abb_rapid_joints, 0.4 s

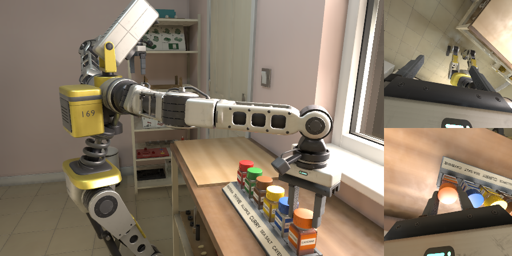R joints 65 99 -71 45 -84 89 -61, 181 -764 109, 0 -1 -100, -12 99 -1, 43. L joints 159 60 -114 114 -45 110 -125, 280 259 360, 0 0 -100, 0 -100 0, 110. Torso joints 409. Base. Camera -340 -1084 452, 56 79 -25, 82 -58 0
T_ROB_R: MoveAbsJ [65.2,99.2,-71.1,45.1,-83.7,88.6,-60.5], vmax, fine, tool0;
T_ROB_R: g_MoveTo 42.6;
T_ROB_L: MoveAbsJ [158.7,59.6,-113.8,113.8,-44.5,110.3,-124.6], vmax, fine, tool0;
T_ROB_L: g_MoveTo 110.0;
Set_torso [409.3];
Set_base [0.0,0.0,0.0];

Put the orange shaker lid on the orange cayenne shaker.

T_ROB_R: MoveAbsJ [62.8,99.1,-69.8,44.7,-82.7,88.3,-26.2], vmax, fine, tool0;
T_ROB_R: g_MoveTo 32.6;
